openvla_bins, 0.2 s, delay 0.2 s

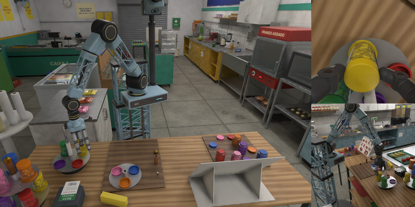R -492 245 1193, 0 89 45, 55 37 -74, 47, tips 0 -38 176, 30 102 174, 0 32 176, -30 95 176. Base. Camera 899, 0 -89 -45

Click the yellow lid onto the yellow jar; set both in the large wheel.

128 128 128 128 128 128 56 128 118 130 128 125 130 128 144 132 128 128 128 128 128 128
